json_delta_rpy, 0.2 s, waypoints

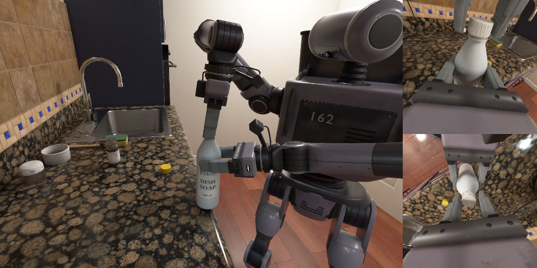R 417 -270 237, 11 -8 -99, 87 49 6, 42. L 416 -270 154, 26 -94 -22, -97 -26 -1, 62. Camera 825 -37 425, -78 -49 -39, -54 84 3

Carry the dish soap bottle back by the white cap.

{"right": {"position": {"x": -0.4, "y": 0.1, "z": -1.6}, "rotation": {"roll": -6.3, "pitch": -3.0, "yaw": 15.1}}, "left": {"position": {"x": -0.1, "y": 0.3, "z": 0.7}, "rotation": {"roll": -0.1, "pitch": -0.1, "yaw": 0.0}, "grip": 0.55}}
